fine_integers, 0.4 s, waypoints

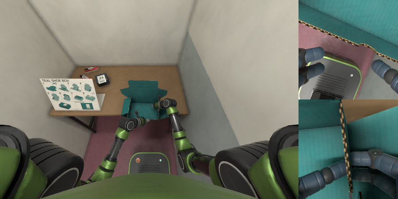R 550 -75 37, 38 -1 -93, -4 -100 0, 0, tips 0 -6 129, 12 9 129, -12 9 130. L 388 63 65, 29 -2 -96, 26 -96 9, 60, tips 0 39 138, 12 -38 139, -12 -38 139. Base. Head 0 57. Camera 101 0 857, 54 0 -84, 0 -100 0
54952,-7540,3663,30758,-608,6008,0,0,-606,12930,1151,882,12907,-1152,915,13003,38787,6337,6502,30250,4235,4404,6027,0,3927,13758,1151,-3802,13876,-1152,-3817,13907,0,0,0,-4,9960

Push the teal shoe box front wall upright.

54868,-7583,3093,30694,-542,6391,0,0,-102,12718,1152,340,12734,-1152,59,12386,42301,6264,5724,30247,4217,4372,6020,0,3949,13742,1152,-3811,13883,-1152,-3746,13911,-5,-1,-1,-13,9961
